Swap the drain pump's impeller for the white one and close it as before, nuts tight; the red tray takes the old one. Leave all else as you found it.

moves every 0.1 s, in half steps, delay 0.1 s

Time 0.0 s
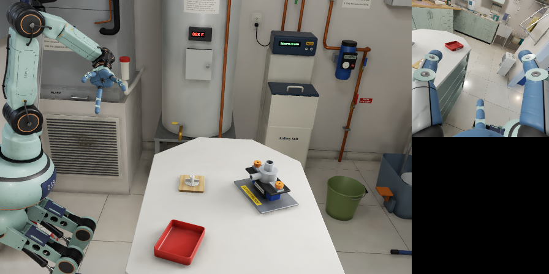C527 R411635592519523404404523486142t500418647i571541647m429541647e348573599

hold
R500496500
R500486500e498486502
R500474500e497472504
R500464500e497462504
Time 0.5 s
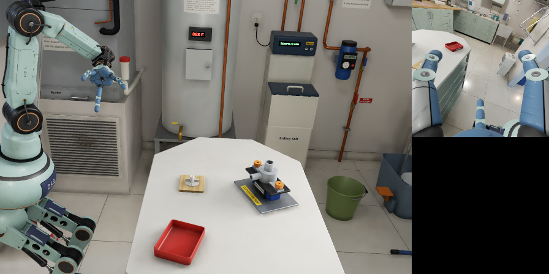C527 R411632592519523404404523486142t500418647i571541647m429541647e347570599

R500454500e494460499
R500450500e494460499
R500452500e496460499
R502456500e498460502
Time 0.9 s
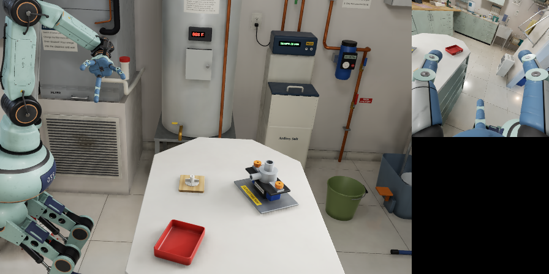C527 R411622592519523404404523486142t500418647i571541647m429541647e346564599

R502460500e498460502
R500460500e500460502
R500460500e500458502
R500460500e500458502
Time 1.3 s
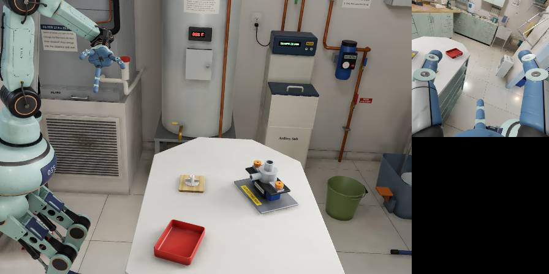C527 R411613592519523404404523486142t500418647i571541647m429541647e346555599

R502458500e500458502
R502460500500500498500e500458502
R500460500e500456502
R500462500e501454504
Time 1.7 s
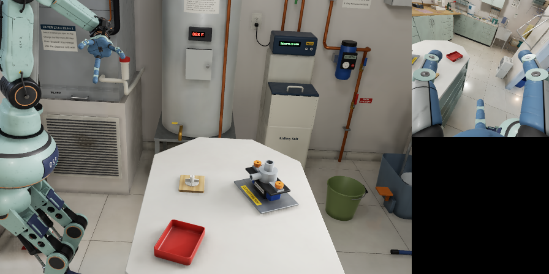C527 R412604592519522404404524486142t500418647i571541647m429541647e346545599

R500466500e505452507
R500474500500500502500e508452511
R500486500e507468509
R500498500
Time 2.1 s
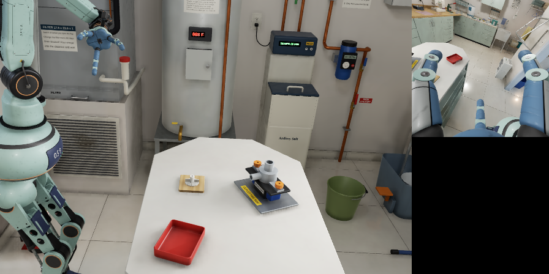C527 R411596592519522404404524486142t500418647i571541647m429541647e346535601

hold
hold
R498496500
hold
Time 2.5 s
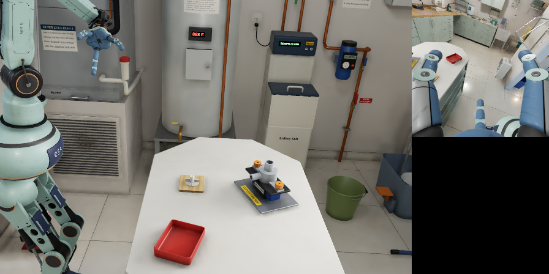C527 R411597592519522404404523486142t500418647i571541647m429541647e347534601

hold
B501498500
B503494500
B505491500
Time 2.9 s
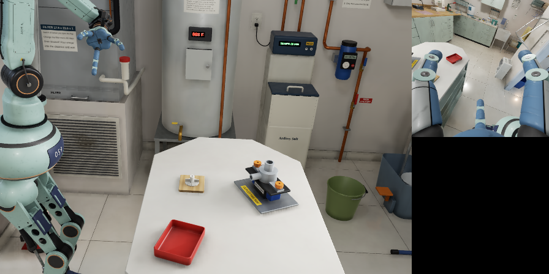C527 R411597592519522404404523486142t500418647i571541647m429541647e347534601

B507488500
B508484500
B509481500
B511479501
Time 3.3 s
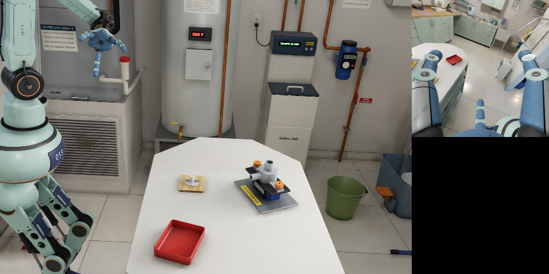C527 R414597585519522404404523486142t500418647i571541647m429541647e349534596

B512476501
B514473500
B515471500
B516469500
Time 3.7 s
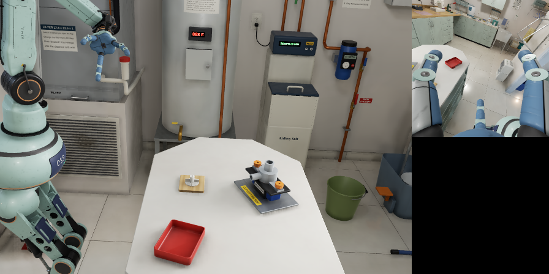C527 R419597574519522404404523486142t500418647i571541647m429541647e354534585

B517467501
B518466501
B518464500
B519463500
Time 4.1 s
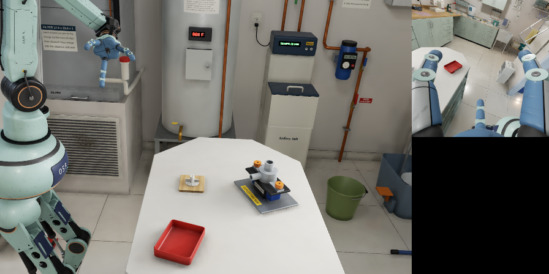C527 R426597559520522405404523486142t500418647i571541647m429541647e361534570

B519462500
B519462501
B520462501
B520461501
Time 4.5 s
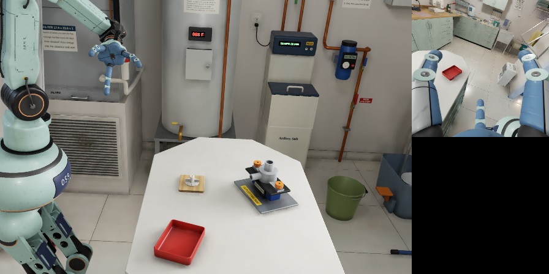C527 R434597542520522405404523486142t500418647i571541647m429541647e369534553

B520462500
B519462500
B519463500
B518465501
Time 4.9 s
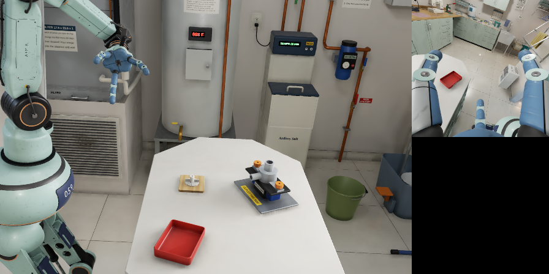C527 R442597525520523405404523486142t500418647i571541647m429541647e377534536

B518465501
B517467500
B516469500
B515472500
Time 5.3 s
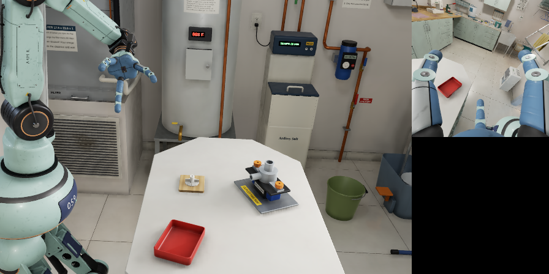C527 R450597509520523405404523486142t500418647i571541647m429541647e384534521

B513474500
B512476501
B511479501
B509482500
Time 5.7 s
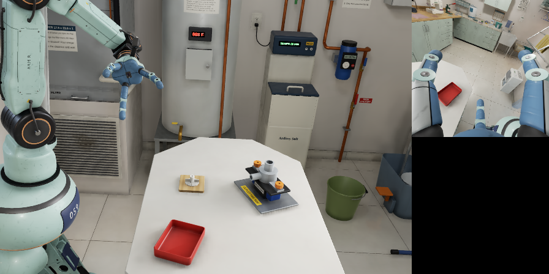C527 R455597498520523405404523485142t500418647i571541647m429541647e390534509

B508485500
B506488500
B505491500
B503494500
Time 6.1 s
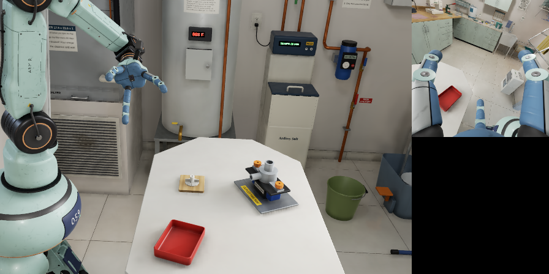C527 R458597492520523405404523485142t500418647i571541647m429541647e393534502

hold
B501500500
B504500500
B507500500
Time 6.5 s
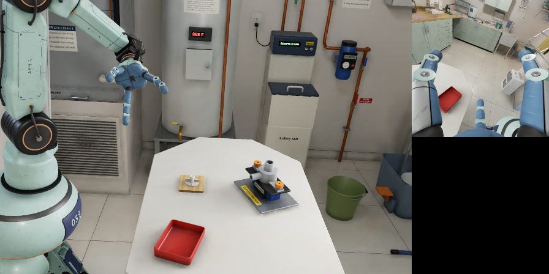C527 R458597491520522405404523485142t500418647i571541647m429541647e394534500

B508500500
B508500500
B507500500
hold
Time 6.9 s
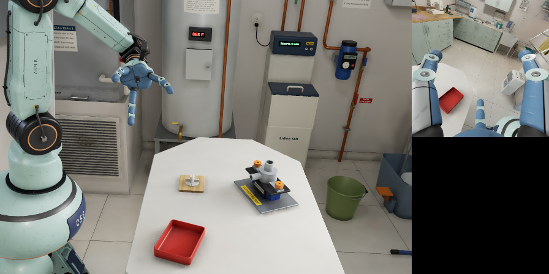C527 R462597491520522405404523485142t500418647i571541647m429541647e397534500

hold
hold
hold
hold
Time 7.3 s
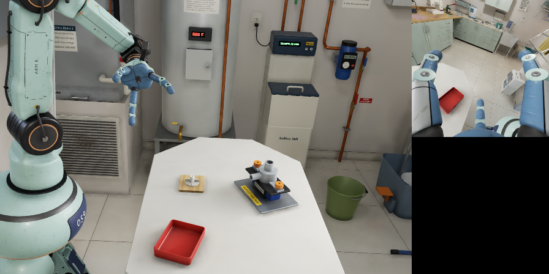C527 R462597491520522405404523485142t500418647i571541647m429541647e398534500

hold
hold
hold
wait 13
R507518507512504490500t500511500i491495500m509495500
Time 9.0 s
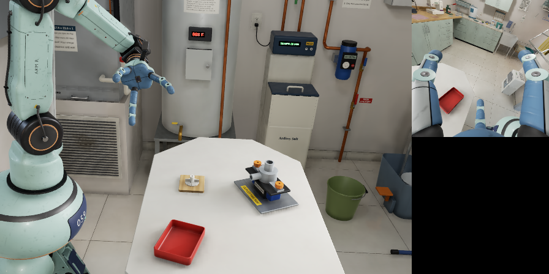C527 R462597491520522405404523485142t500418647i571541647m429541647e398534500

R516540514523508479500t500512500i490494500m510494500
R527558522535514469500t500511500i491495500m509495500
R534572531546522458500t500507499i491495499m509495499
R536582542551528453500t500506500i491495500m509495500
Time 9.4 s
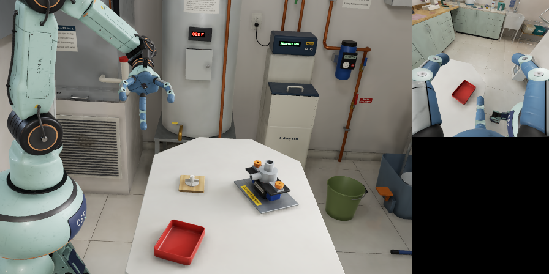C527 R467607495518538409410543500122t500431647i560535647m440535647e401534502

R540584548556534449500t500505500i491495500m509495500
R541582554556542449500t500506500i490494500m510494500
R540576556555546451500t500507500i490494500m510494500
R542570559553548453500t500508500i490494500m510494500
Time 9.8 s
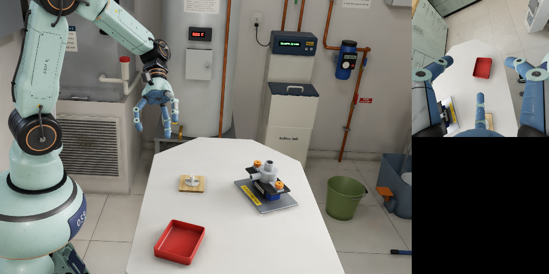C527 R475626506514565425437564545099t500439647i548528647m452528647e408536507

R544564559553552455500t500508500i490494500m510494500
R548556559550554459500t500508500i490494500m510494500
R552550562550556463500t500508500i490494500m510494500
R554544560550558465500t500508500i489494500m511494500
